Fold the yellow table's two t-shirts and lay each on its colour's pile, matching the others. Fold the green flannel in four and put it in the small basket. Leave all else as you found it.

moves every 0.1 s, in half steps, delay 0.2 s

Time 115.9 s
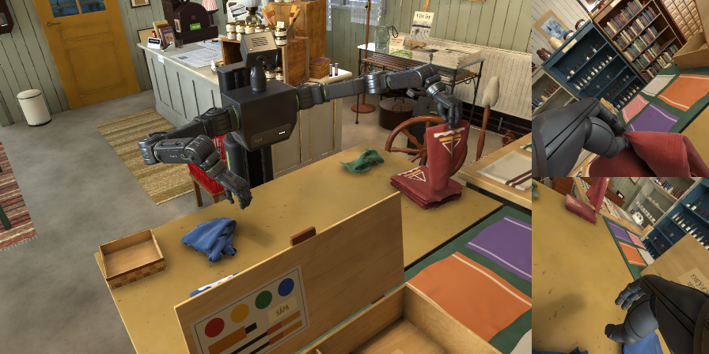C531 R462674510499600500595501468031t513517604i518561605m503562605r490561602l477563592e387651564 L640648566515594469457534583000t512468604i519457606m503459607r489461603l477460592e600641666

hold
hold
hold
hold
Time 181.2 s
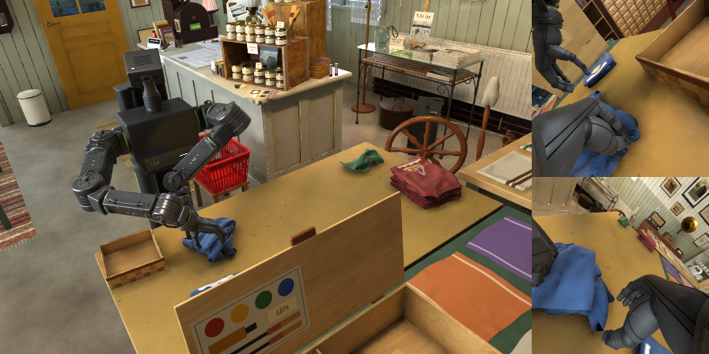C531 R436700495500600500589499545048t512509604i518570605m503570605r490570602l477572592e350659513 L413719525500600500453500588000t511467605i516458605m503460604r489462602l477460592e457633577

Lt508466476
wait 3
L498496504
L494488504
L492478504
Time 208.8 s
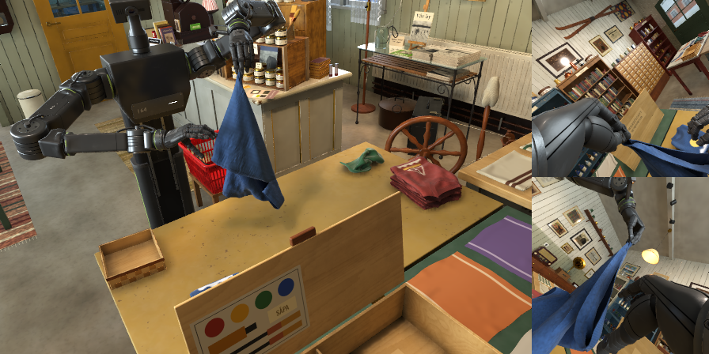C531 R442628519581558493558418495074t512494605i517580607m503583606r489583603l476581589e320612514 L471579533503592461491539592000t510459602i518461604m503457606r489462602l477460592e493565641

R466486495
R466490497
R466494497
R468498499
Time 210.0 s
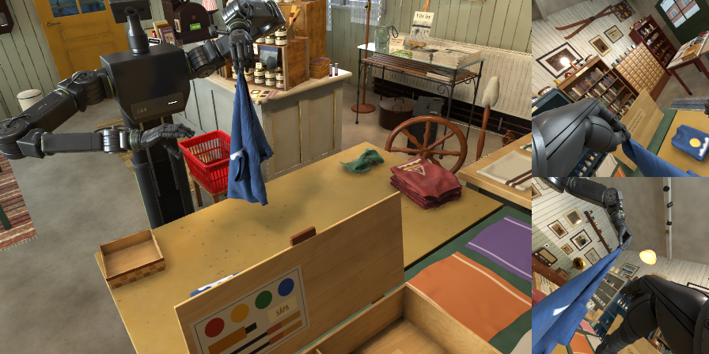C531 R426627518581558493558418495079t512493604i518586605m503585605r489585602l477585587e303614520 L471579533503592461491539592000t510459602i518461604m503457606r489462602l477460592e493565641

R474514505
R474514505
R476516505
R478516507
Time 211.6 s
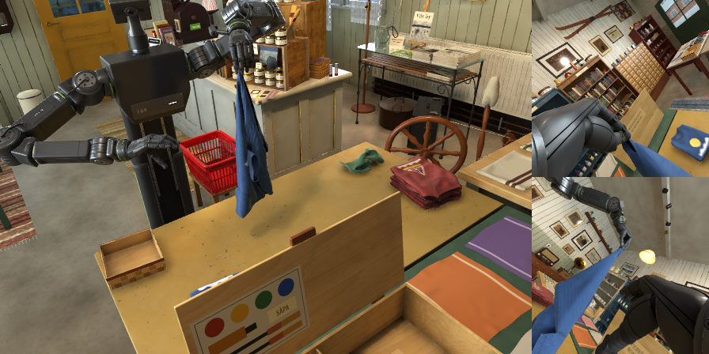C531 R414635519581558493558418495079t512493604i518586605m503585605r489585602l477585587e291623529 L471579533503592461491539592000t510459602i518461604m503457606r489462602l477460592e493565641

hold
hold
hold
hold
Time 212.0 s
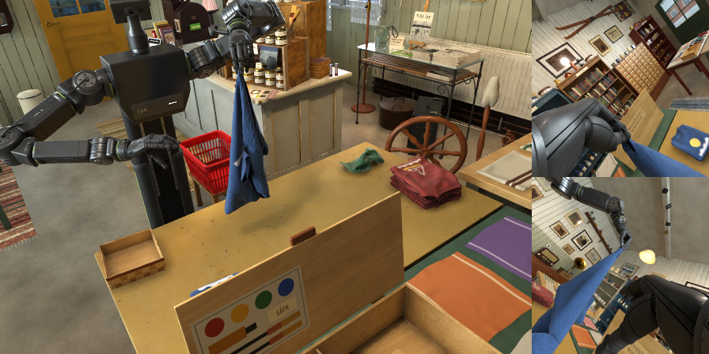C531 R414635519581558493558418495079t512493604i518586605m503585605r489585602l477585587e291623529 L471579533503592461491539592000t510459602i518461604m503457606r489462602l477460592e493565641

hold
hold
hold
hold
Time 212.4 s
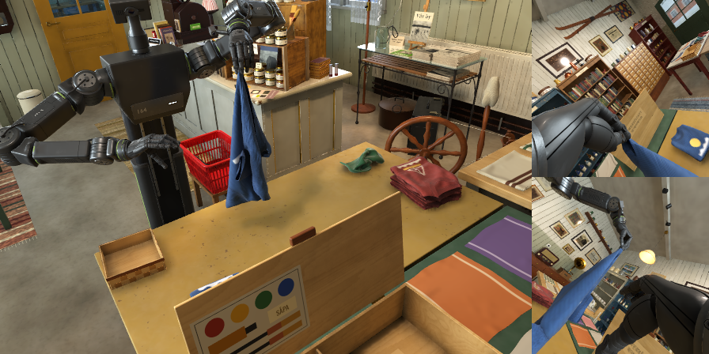C531 R414635519581558493558418495079t512493604i518586605m503585605r489585602l477585587e291623529 L471579533503592461491539592000t510459602i518461604m503457606r489462602l477460592e493565641

hold
hold
hold
hold
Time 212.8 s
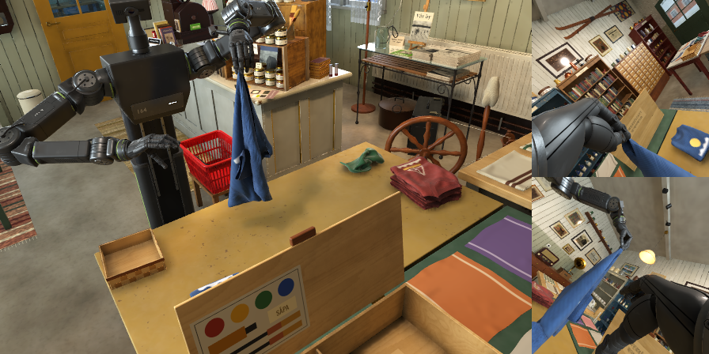C531 R414635519581558493558418495079t512493604i518586605m503585605r489585602l477585587e291623529 L471579533503592461491539592000t510459602i518461604m503457606r489462602l477460592e493565641

hold
hold
hold
hold
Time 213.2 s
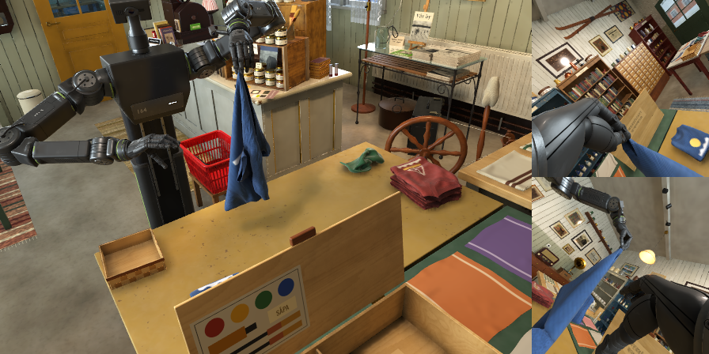C531 R414635519581558493558418495079t512493604i518586605m503585605r489585602l477585587e291623529 L471579533503592461491539592000t510459602i518461604m503457606r489462602l477460592e493565641

hold
hold
hold
hold
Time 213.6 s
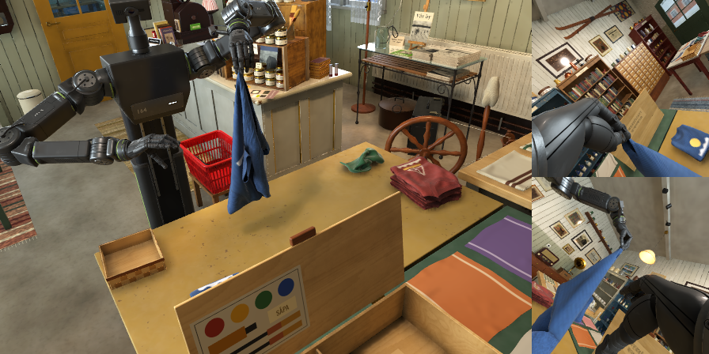C531 R414635519581558493558418495079t512493604i518586605m503585605r489585602l477585587e291623529 L471579533503592461491539592000t510459602i518461604m503457606r489462602l477460592e493565641

hold
hold
hold
hold
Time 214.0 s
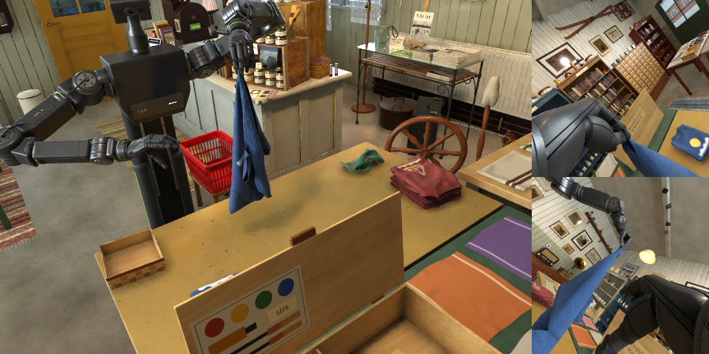C531 R414635519581558493558418495079t512493604i518586605m503585605r489585602l477585587e291623529 L471579533503592461491539592000t510459602i518461604m503457606r489462602l477460592e493565641

hold
hold
hold
hold
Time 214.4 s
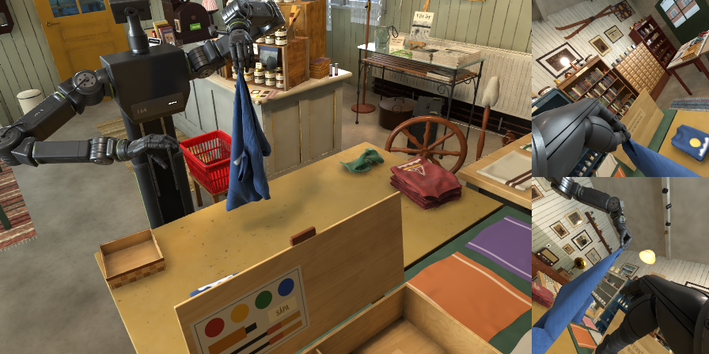C531 R414635519581558493558418495079t512493604i518586605m503585605r489585602l477585587e291623529 L471579533503592461491539592000t510459602i518461604m503457606r489462602l477460592e493565641

hold
hold
hold
hold
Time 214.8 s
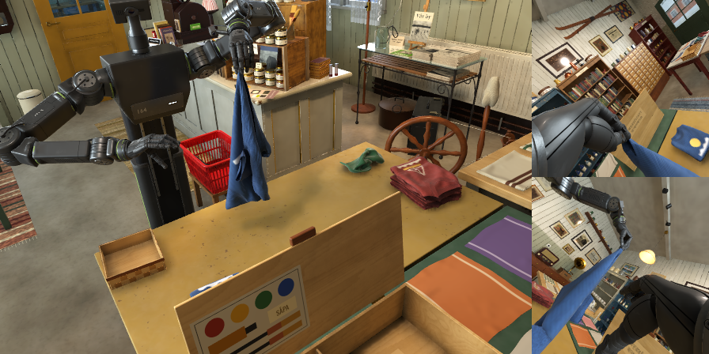C531 R414635519581558493558418495079t512493604i518586605m503585605r489585602l477585587e291623529 L471579533503592461491539592000t510459602i518461604m503457606r489462602l477460592e493565641

hold
hold
hold
hold
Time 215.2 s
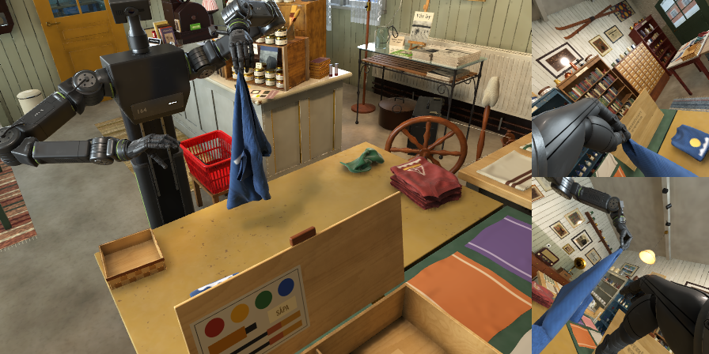C531 R414635519581558493558418495079t512493604i518586605m503585605r489585602l477585587e291623529 L471579533503592461491539592000t510459602i518461604m503457606r489462602l477460592e493565641

hold
hold
hold
hold
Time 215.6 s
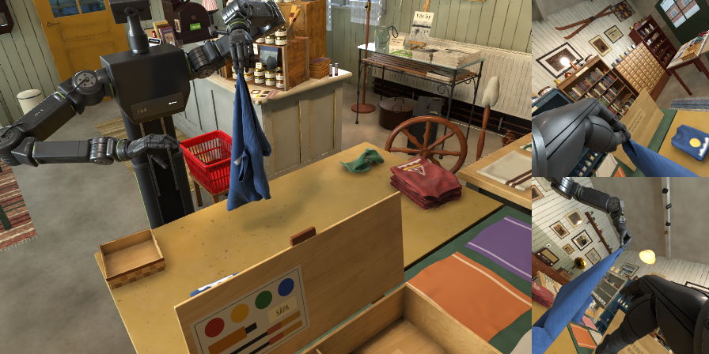C531 R414635519581558493558418495079t512493604i518586605m503585605r489585602l477585587e291623529 L471579533503592461491539592000t510459602i518461604m503457606r489462602l477460592e493565641

hold
hold
R500500504504502498500 L500498500500498500500
R502500504508504496500 L502498498500494500500
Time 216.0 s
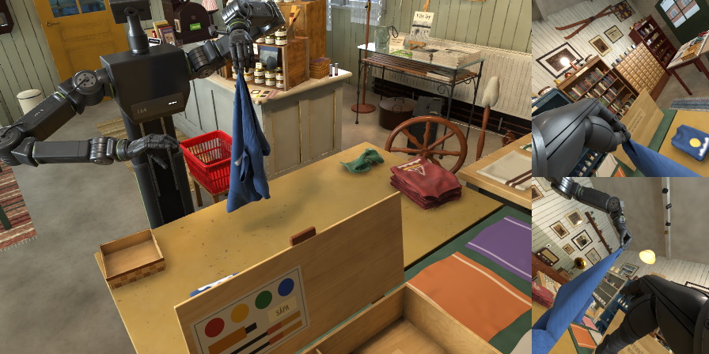C531 R414635519581558493558418495079t512493604i518586605m503585605r489585602l477585587e291623529 L471579533503592461491539592000t510459602i518461604m503457606r489462602l477460592e493565641

R504502504510504496500 L502498498500492500500
R504502504510504496500 L502498498500490500500
R504502504510506496500 L500498498500490500500
R506502504510506494500 L500498496500490498500
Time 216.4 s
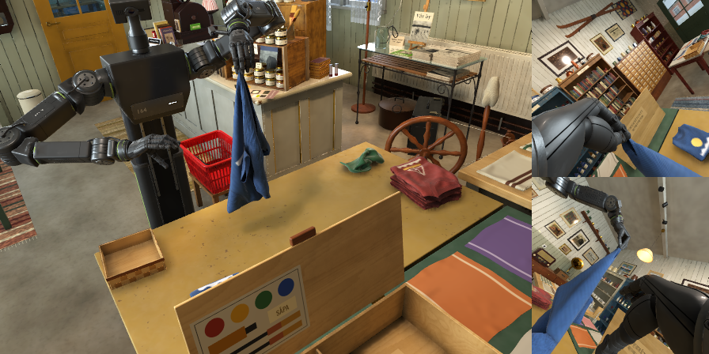C531 R415635519582557494556418491079t512493604i518586605m503585605r489585602l477585587e292623529 L471579533504592462489539592000t510459602i518461604m503457606r489462602l477460592e493564640

R506502504510506494500 L502498496500490498500
R506504504512506494500 L502500496500490500500e492488494
R504502504512506494500 L502500496500490500500
R504502504512506494500 L502498496500490500500
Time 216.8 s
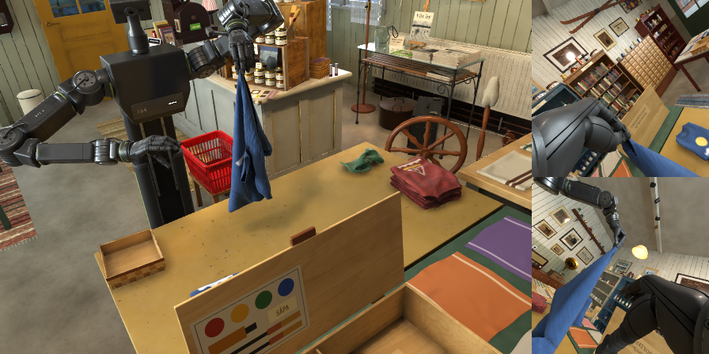C531 R416635520583555494554417485079t512493604i518586605m503585605r489585602l477585587e293624529 L471579532507592462484539591000t510459602i518461604m503457606r489462602l477460592e492563639

R506502504510508494500 L502498496498490500500
R506502504512508494500 L502498496498490500500
R508502504512506494500 L502500496500490500500
R506504504512506494500 L502498496500488500500
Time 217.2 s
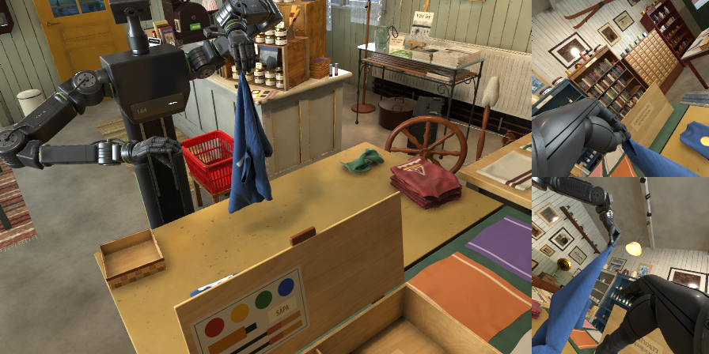C531 R417636520585552495550417477079t512493604i518586605m503585605r489585602l477585587e294625528 L472579530509592463478538590000t510459602i518461604m503457606r489462602l477460592e491561637

R506504504512508494500 L502498496500488500500
R506504504514508494500 L502498496500488500500
R508502506514508494500 L502498496500488498500
R508502506514508492500 L502498494500488498500
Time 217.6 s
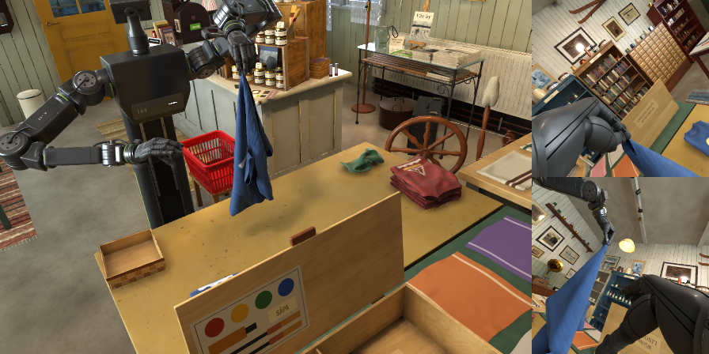C531 R418636520587550495546417468079t512493604i518586605m503585605r489585602l477585587e295627528 L473579529511592463472539588000t510459602i518461604m503457606r489462602l477460592e490560636

R508502506514508492500 L504498494500486500500
R508504506516508493500 L504498494500486500500
R508504506516508493500 L502498494500486500500
R508504506516508493500 L502498494498486500500
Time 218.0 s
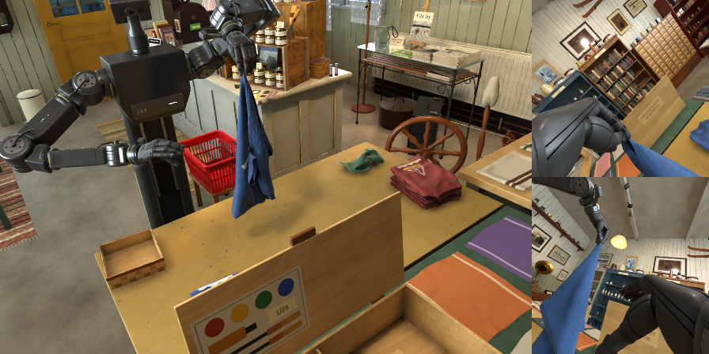C531 R420637521589546495540419457079t512493604i518586605m503585605r489585602l477585587e297630528 L474579528515592464465539585000t510459602i518461604m503457606r489462602l477460592e488558633

R510504506516510493500e518512497 L502500494498486500500
R510504506516510493500 L504500494500486500500
R510504506516510493500 L504500494500486500500
R510504508516508493500 L504498492500484498500
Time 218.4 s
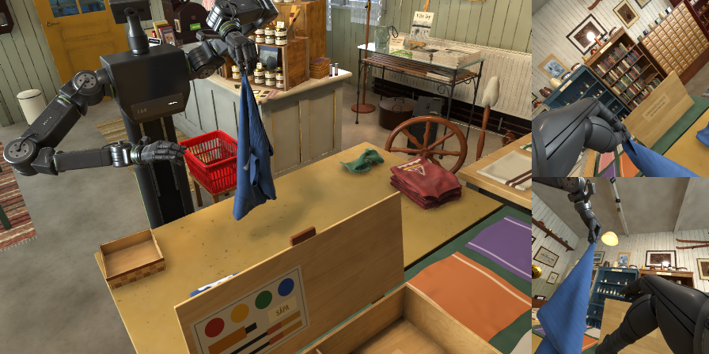C531 R422638522590542495534422447079t512493604i518586605m503585605r489585602l477585587e300633528 L475579526518592465457539582000t510459602i518461604m503457606r489462602l477460592e487556631

R510504508518510493500 L504498492500484500500
R510504508518510493500 L502498492500484500500
R510504506518510493500 L504498494500484500500
R512504508518510493500 L504498494500484498500e483486479
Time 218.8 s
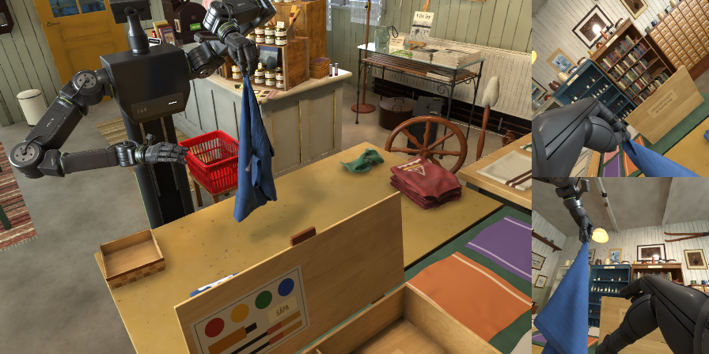C531 R424639523592538494527427437079t512493604i518586605m503585605r489585602l477585587e303636528 L476579524521592467450539577000t510459602i518461604m503457606r489462602l477460592e485555627

R512504508518510493500 L504498494500484498500
R512504508516510491500 L502498492500484500500
R510504508516510491500 L502498492500484500500e481488479
R510504508518510493500 L502500492500484500500e477484479
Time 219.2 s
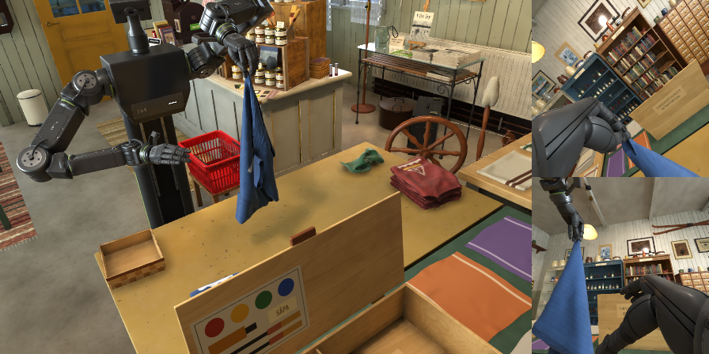C531 R426640523593535493519434428079t512493604i518586605m503585605r489585602l477585587e307640529 L477579523525592470443539572000t510459602i518462604m503457606r489462602l477460592e482552624

R512504508518510493500 L504498492498484500500e475482481
R512504508518510493500 L504498492498484500500e473480481
R512504508516510493500 L504498494500484500500e473482479
R512502510516508493500 L504498494500484498500
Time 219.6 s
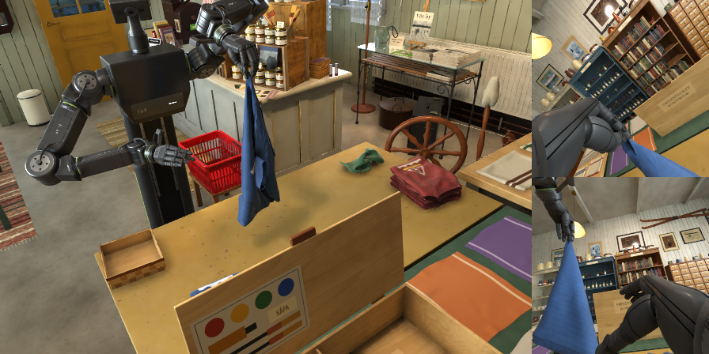C531 R428640524595531490511441420079t512493604i518586605m503585605r489585602l477585587e311645530 L478580521527592472436539566000t510459602i518462604m503457606r489462602l477460592e478550620

R512504510516508493500 L504498494500484498500e471484477
R512504510518510491500 L504498492500484500500
R512504508516510493500 L504498492500484500500
R512504508516510493500 L502498494500486500500e477494477
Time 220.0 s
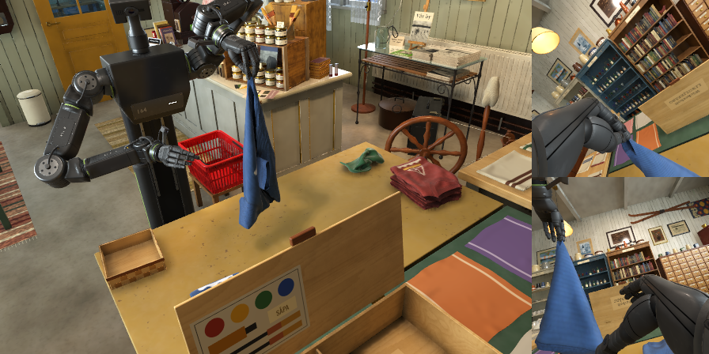C531 R430641526595527488504450414079t512493604i518586605m503585605r489585602l477585587e316649532 L479580519530592475430539559000t510459602i518462604m503457606r489462602l477460592e474547617

R512504508516508493500 L504498494500486500500
R512504508516508493500e526516509 L502498494500486500500e473490479
R512502510514508492500 L502498494500486500500
R510502510514508492500 L502498494500486498500e473490479
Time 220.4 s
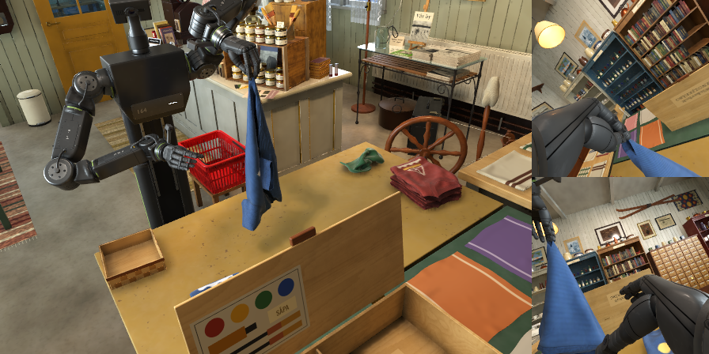C531 R433642527596524485496460409079t512493604i518586605m503585605r489585602l477585587e320654535 L480579518532592478424539553000t510459602i518462604m503457606r489462602l477460592e469545614

R510502508514508492500 L504498494498486498500
R510502508514508494500e523524523 L504498494498488500500
Re517520519 L502498498500492500500
Li497519489
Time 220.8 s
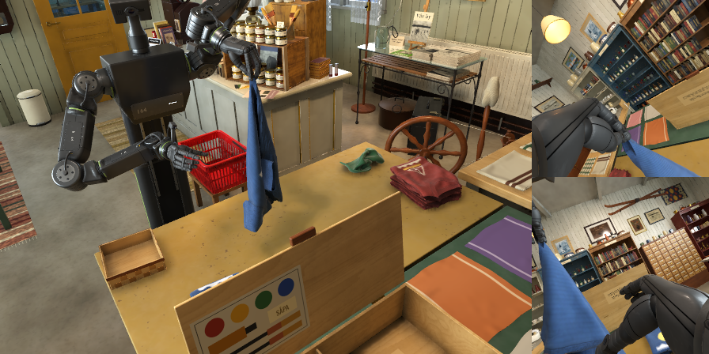C531 R435643528596521483490469406079t512493604i518586605m503585605r489585602l477585587e325657537 L481579516534592481420539546000t510459602i518462604m503457606r489462602l477460592e465543610

hold
hold
Lt508466476
R500500502
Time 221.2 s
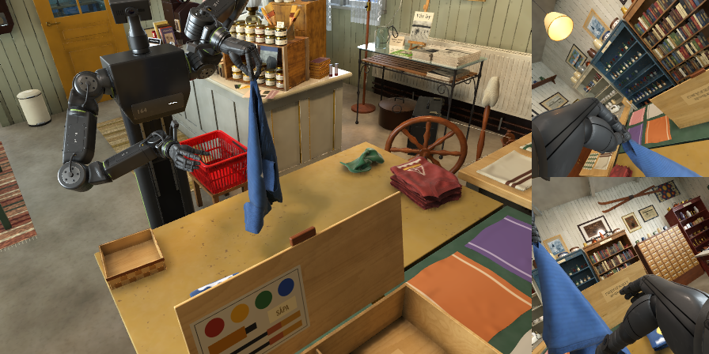C531 R436643528596520481487472405079t512493604i518586605m503585605r489585602l477585587e327660539 L481579516535592482418539543000t510460603i518462604m503457606r489462602l477460592e464544608

Lm501514492
L500500504i497519488
hold
hold
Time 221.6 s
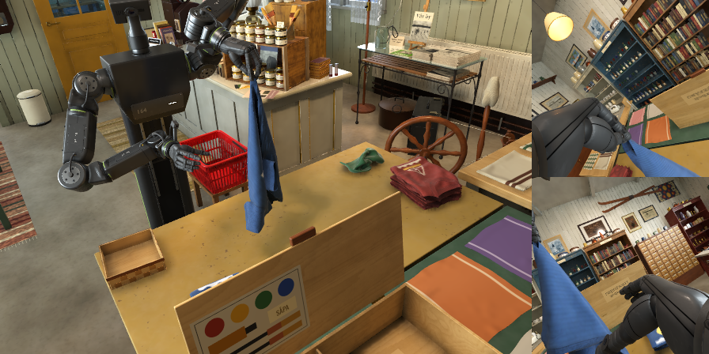C531 R436643528596520481487472405079t512493604i518586605m503585605r489585602l477585587e327660539 L481579516535592482418539543000t510460603i518462604m503457606r489462602l477460592e464544608

hold
R502500506506502496500 L500498500500496500500e488496492
R506500508510504494500e515518523 L502498498500492500500e480494485
R510502508512506494500e521526533 L502498496500488500500e475494481
R510502508512508494500e525528535 L502498496500488500500
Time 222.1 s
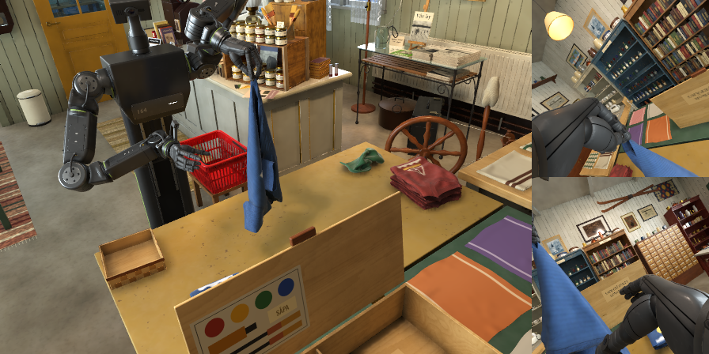C531 R436643529596520481486474404079t512493604i518586605m503585605r489585602l477585587e327660540 L481580516535592483418539542000t510460603i518462604m503457606r489462602l477460592e463544608

R510502508512508494500e525526535 L502498496500488500500
R510502508512508494500e523524535 L502498496498490500500
R510502508512506494500e523522535 L502498496498490500500
R510502508510506494500e521522535 L502500496500490500500
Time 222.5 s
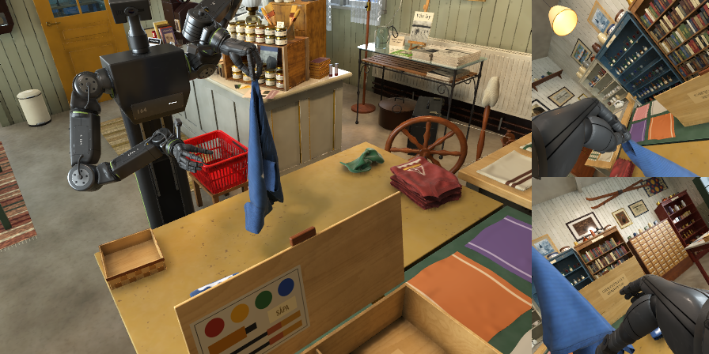C531 R438644529596518479482482403079t512493604i518586605m503585605r489585602l477585587e331664546 L482580515536592485415539536000t510460603i518462604m503457606r489462602l477460592e459543605

R508502508510506494500e521522537 L502498496500490500500
R508502506510506494500e521520537 L502498496500490498500
R508502508512506494500e521518537 L502498496500490498500e481504479
R508502508510506494500e523516535 L502498496500490500500
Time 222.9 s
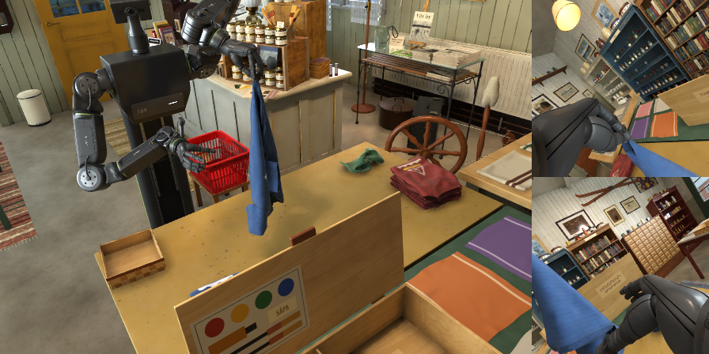C531 R440644530596516476477490403079t512493604i518586605m503585605r489585602l477585587e335669552 L483580513536592487413539530000t510460603i518462604m503457606r489462602l477460592e458544602

R508502508510506496500e521512529 L502498496500490500500
R508502506510506496500 L502498496500490500500e481504481
Le484502485
hold
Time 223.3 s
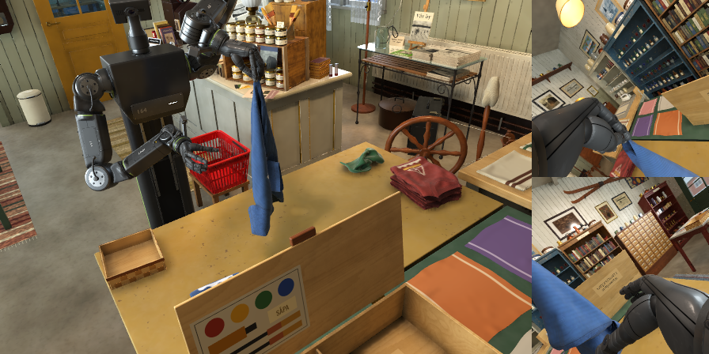C531 R441645531595515474474496404079t512493604i518586605m503585605r489585602l477585587e338672558 L483579512537592490411539525000t510460603i518462604m503457606r489462602l477460592e455545599

hold
hold
hold
R500498504
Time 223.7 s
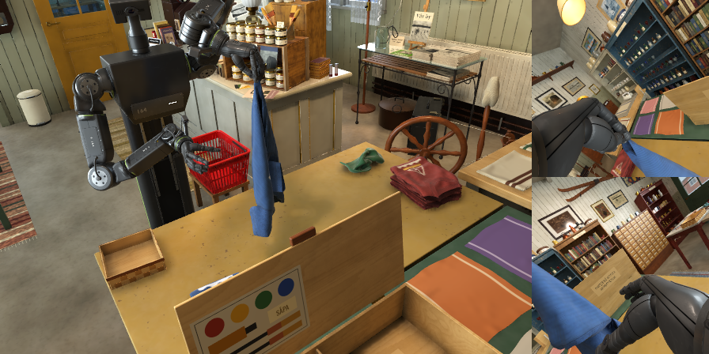C531 R442645531595515473472500404079t512493604i518586605m503585605r489585602l477585587e340672560 L484579512538592491411539523000t510460603i518462604m503457606r489462602l477460592e453545598

hold
R500498504
hold
hold
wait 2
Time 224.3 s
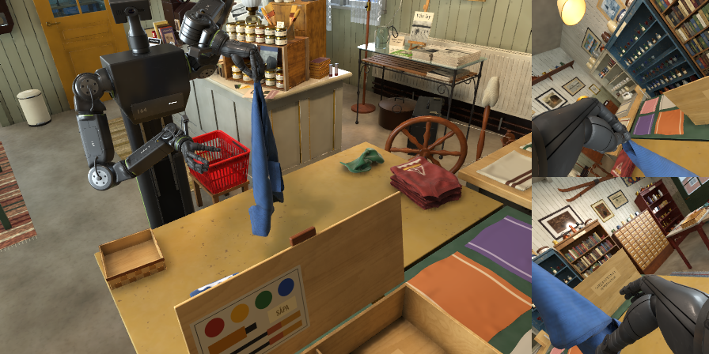C531 R442645532595515473472500404079t512493604i518586605m503585605r489585602l477585587e340672560 L484580512538592491411539523000t510460603i518462604m503457606r489462602l477460592e453545598

hold
R498498502
hold
R504498502t500496499i500504499m500504500r500505500l500503498
R514496504500504498500
R524496507500506498500
R530496509498506498500
R534496509498506498500
R534496507498508498500
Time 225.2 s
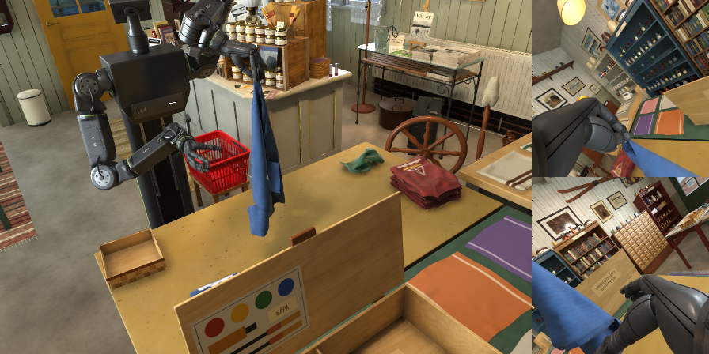C531 R444644532595514471471500404080t512490603i518588605m503589605r489590602l477585587e343672561 L483579512538592491411539523000t510460603i518462604m503457606r489462602l477460592e453545598

R536496507500508498500e547500524
R538498505500508498500
R542498503500508498500e550490512
R542498501498510498500e550482492
